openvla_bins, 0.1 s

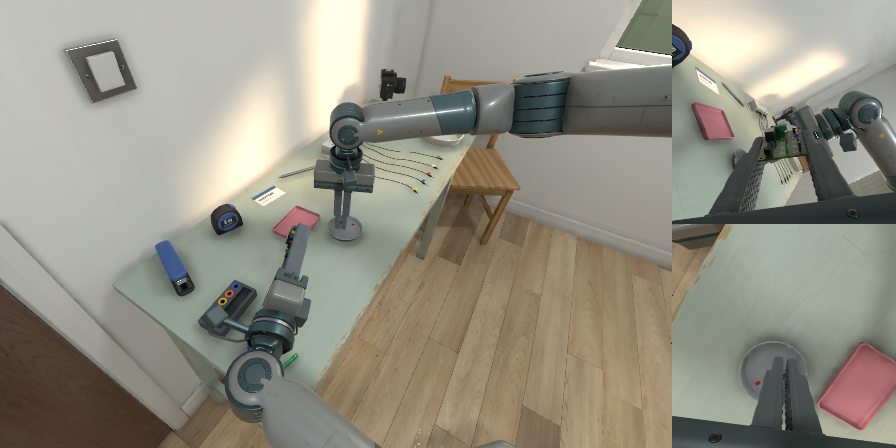R 12 -3 788, -4 72 69, -100 -9 4, 4. L -70 31 589, 12 -68 72, 37 -64 -67, 44. Camera 1390, 3 -72 -69

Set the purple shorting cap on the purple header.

116 124 110 126 141 147 0 128 128 128 128 128 128 68
